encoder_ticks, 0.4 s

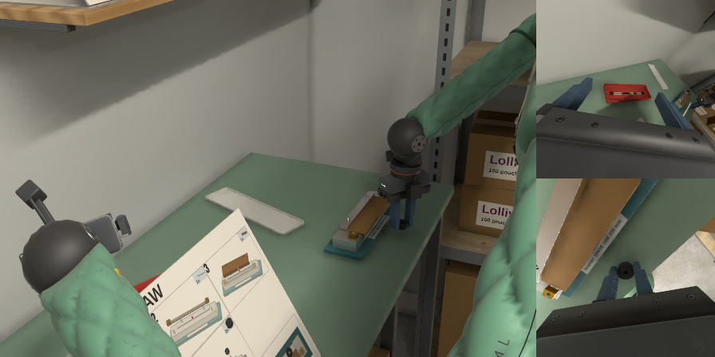R joints 13 74 -59 119 49 -62 -91, 435 -439 855, 1 0 -100, -62 -78 -1, 27. L joints 6 46 -13 116 -100 43 -21, 719 269 1129, 58 -72 -38, -70 -68 22, 110. Torso joints 942. Base. Camera 116 865 1584, 41 -81 -42, -90 -44 -3
2193,2886,1381,3407,2608,1342,1010,27,2115,2567,1900,3363,911,2540,1813,110,942,0,0,2048

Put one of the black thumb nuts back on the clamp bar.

2272,2878,1385,3441,2659,1259,781,22,2116,2567,1899,3362,911,2540,1813,110,942,0,0,2048
